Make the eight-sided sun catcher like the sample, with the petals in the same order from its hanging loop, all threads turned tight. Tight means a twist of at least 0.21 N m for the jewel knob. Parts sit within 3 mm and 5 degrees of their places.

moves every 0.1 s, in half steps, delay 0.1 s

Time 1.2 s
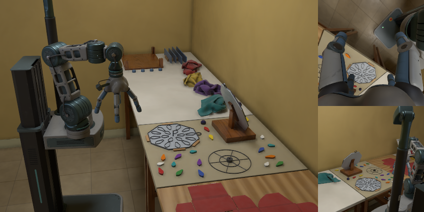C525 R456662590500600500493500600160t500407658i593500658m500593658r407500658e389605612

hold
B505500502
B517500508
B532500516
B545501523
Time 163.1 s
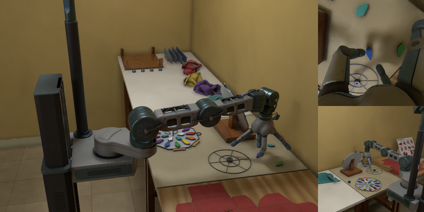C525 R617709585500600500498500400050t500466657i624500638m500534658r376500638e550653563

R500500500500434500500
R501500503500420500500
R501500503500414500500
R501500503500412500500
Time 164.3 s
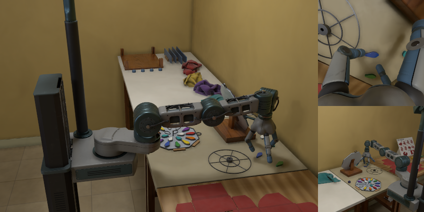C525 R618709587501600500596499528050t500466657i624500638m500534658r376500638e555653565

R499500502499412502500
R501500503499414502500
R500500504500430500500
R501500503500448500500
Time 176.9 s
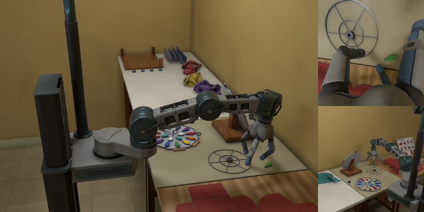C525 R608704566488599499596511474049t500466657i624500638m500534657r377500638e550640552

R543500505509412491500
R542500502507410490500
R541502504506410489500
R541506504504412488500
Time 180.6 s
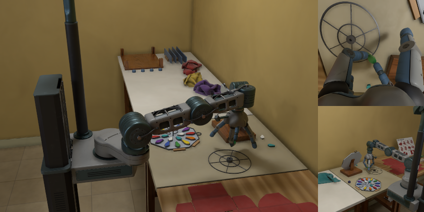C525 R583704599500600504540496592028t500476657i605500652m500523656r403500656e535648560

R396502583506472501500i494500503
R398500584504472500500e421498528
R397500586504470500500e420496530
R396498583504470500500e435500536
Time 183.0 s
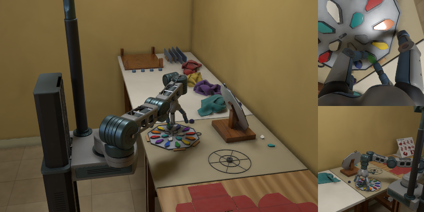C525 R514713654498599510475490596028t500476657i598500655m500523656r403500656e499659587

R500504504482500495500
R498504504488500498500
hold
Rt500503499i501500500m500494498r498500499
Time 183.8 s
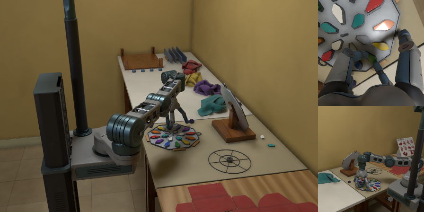C525 R514713655500600500475500597028t500476657i602500653m500522656r398500654e500657591

R501496498t500496500i515500490m500505501r482500488
R500490500t500495501i518500487m500507502r483500488
R506474494r488500491
R514456483499498502500r494500494
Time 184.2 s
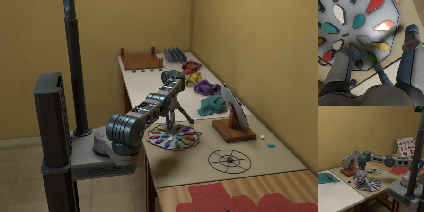C525 R514712655500600500475500597036t500472657i619500642m500527657r380500642e500655591

R534454457498494504500t500499500
R559468427496492507500m500501500
R581484405495490509500
R587494397496488512500
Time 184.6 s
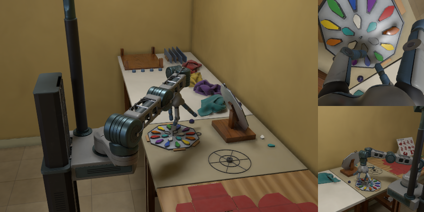C525 R523704644497600498470501596040t500471658i624500638m500529658r376500638e505645583

R585500396496488512500
R585500396495490509500
R587500397495490509500
R590500401495490509500e550480450
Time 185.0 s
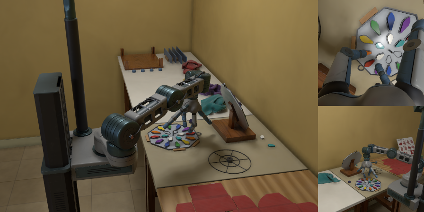C525 R541704622490599495463501593040t500471658i624500638m500530658r376500638e516640571

R595502408495490509500
R602500416496492507500
R610500425497494505500
R616500435499496502500
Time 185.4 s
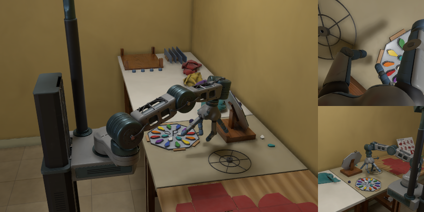C525 R561704603484598492456500590040t500471658i624500638m500530658r376500638e529637563

R622498445500498500500
R627498455
R629502463
R629506467
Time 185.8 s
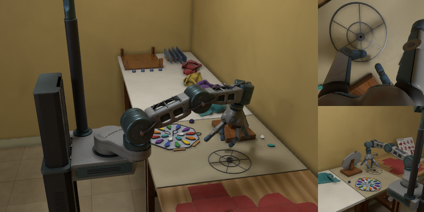C525 R587704592482598492455499589040t500471658i624500638m500530658r376500638e545637563

R617510477497500496500e553538540
R593514491e536548547
R559512500
hold
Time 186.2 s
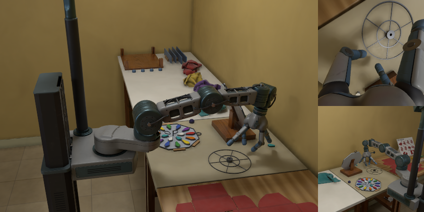C525 R609707587481598492455498589040t500471658i624500638m500530658r376500638e554644572

R510502503
hold
R504500502
hold
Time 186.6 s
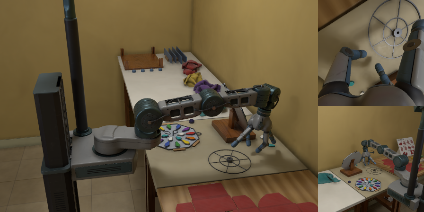C525 R610707587483598491455500589040t500471658i624500638m500530658r376500638e554646573

hold
R500512521
R502524539
R502536542
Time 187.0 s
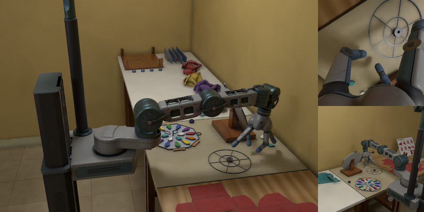C525 R610709590483598491455500589040t500471658i624500638m500530658r376500638e555648576

R501536523
R491524495
R479510475r499500499
R463506455r499500499
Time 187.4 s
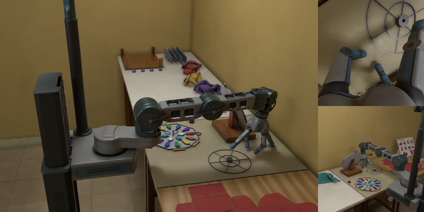C525 R609714593484598491455501589040t500471658i624500638m500530658r374500636e554652574

R450502441
R443500433r502500502
R445500434
R453502448r503500503
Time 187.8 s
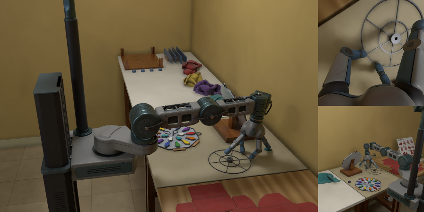C525 R600714582485598491455501589040t500471658i624500638m500530658r373500635e548651558

R466502461r504500503
R482502479r504500504
Rr506500505
hold
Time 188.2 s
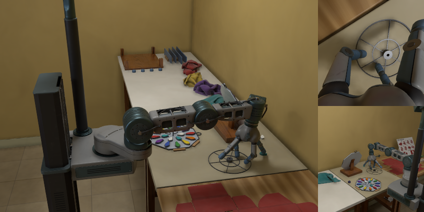C525 R594714575484598492455500589040t500471658i624500638m500530658r374500636e545650553

Rr506500505
R498502499
Rr506500505
Rr506500505
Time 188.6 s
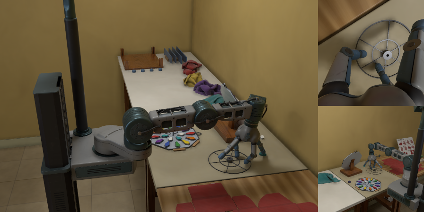C525 R594714575484598492455500589040t500471658i624500638m500530658r376500637e545650553

hold
hold
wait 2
Rr504500504
hold
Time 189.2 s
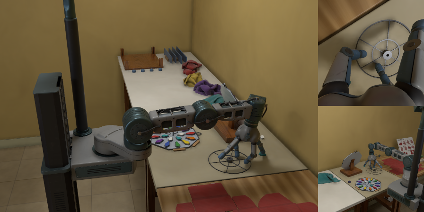C525 R594714575485598492455500589040t500471658i624500638m500530658r377500638e545650553

Rr505500505
Rr504500504
Rr503500503
Rr502500502
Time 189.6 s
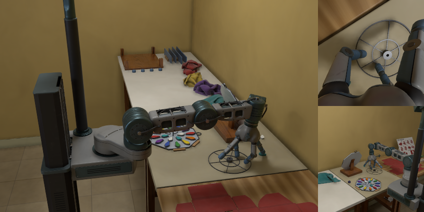C525 R594714575485599492455500589040t500471658i624500638m500530658r377500639e545650553

hold
hold
hold
Rr502500501
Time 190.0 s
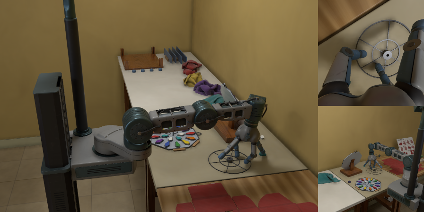C525 R594714575485599492455500589040t500471658i624500638m500530658r377500639e545650553

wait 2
Rr501500501
hold
Rr501500501
Rr501500501
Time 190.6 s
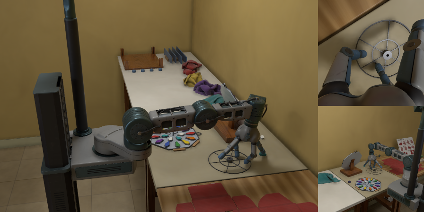C525 R594714575484598492455500589040t500471658i624500638m500530658r376500638e545650553

Rr501500501
Rr501500501
Rr501500501
hold
R498500499t500505500m500494500
R498492499r501500501
R498484499t500505500m500494500
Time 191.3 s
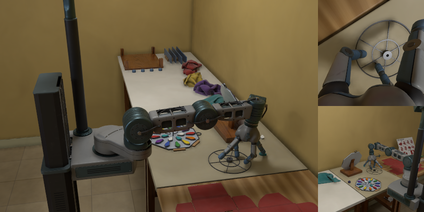C525 R594714575484598492455500589033t500474658i624500638m500526658r375500637e545649553

R500476500t500505500m500495500
R505468503500504500500t500505498m500492497r501500501
R518460509500512496500t500503500m500497500r501500500
R539462521500526491500t500505498i499500501m500492497r501500501
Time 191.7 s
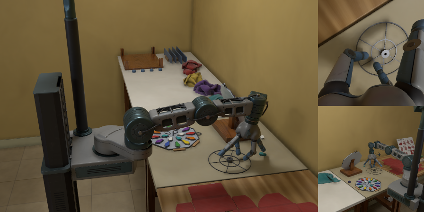C525 R595708575484598492457500590021t500479657i624500638m500520657r376500638e546643554

R569476537500544484500t500500501i500500499m500501501r499500499
R590490548501560480500m500502501r499500499
R597502552504566480500i501500499
R586512544503556481500
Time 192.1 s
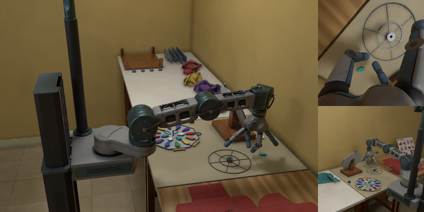C525 R610704583492600497489502599020t500480657i623500638m500519657r376500638e551644563

R561526530503538486500
R533530518502522492500
R513518505501510494500
hold
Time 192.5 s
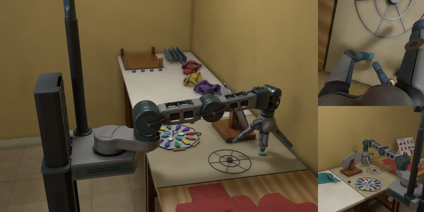C525 R620709589499600500514500599021t500480657i624500638m500520657r376500638e554652569

hold
hold
hold
hold
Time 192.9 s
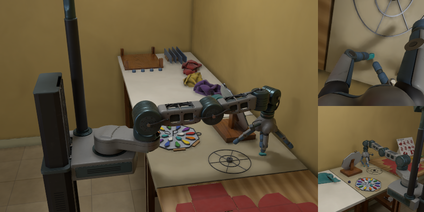C525 R621709589500600500515500599021t500480657i624500638m500520657r376500638e554653568

R504518502500514500500t500505500m500495500
R506534506500526500500
R504532505499522502500t500505500m500495500
R502516501t500505500m500495500
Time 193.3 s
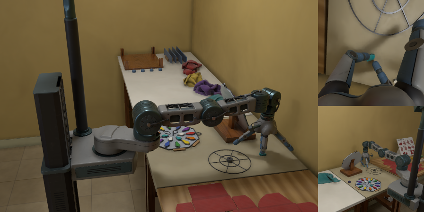C525 R621714590500600500527500596012t500485658i624500638m500516658r376500638e554657570

Rt500505500m500495500
Rt500505500m500495500
Rt500504498i499500501m500495497r501500501
Rt500507496i494500505m500489494r505500504
